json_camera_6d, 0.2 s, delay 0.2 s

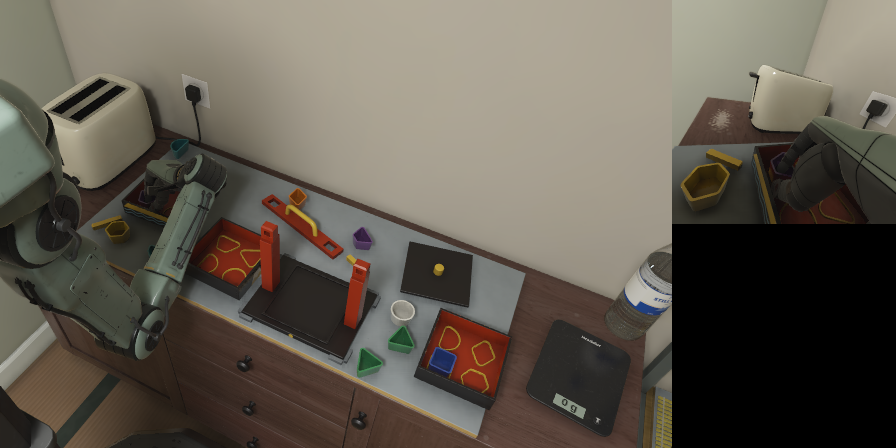R -448 -54 1314, -46 62 63, -45 -78 44, 2, tips 19 40 148, 22 72 150, 8 51 86, -13 49 77. Base. Camera 1798, 7 -69 -72
{"arm": {"position": [-0.448, -0.054, 1.314], "rotation": [-0.765, 0.080, -0.639, -0.449, -0.777, 0.441], "gripper": 0.002, "thumb": [0.019, 0.040, 0.148], "index": [0.022, 0.072, 0.150], "middle": [0.008, 0.051, 0.086], "ring": [-0.013, 0.049, 0.077]}, "base": [0.000, 0.000, 0.000]}

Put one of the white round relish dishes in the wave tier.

{"arm": {"position": [-0.448, -0.061, 1.307], "rotation": [-0.765, 0.080, -0.639, -0.449, -0.777, 0.441], "gripper": 0.008, "thumb": [0.019, 0.036, 0.149], "index": [0.021, 0.076, 0.150], "middle": [0.008, 0.052, 0.089], "ring": [-0.013, 0.048, 0.079]}, "base": [0.000, 0.000, 0.001]}
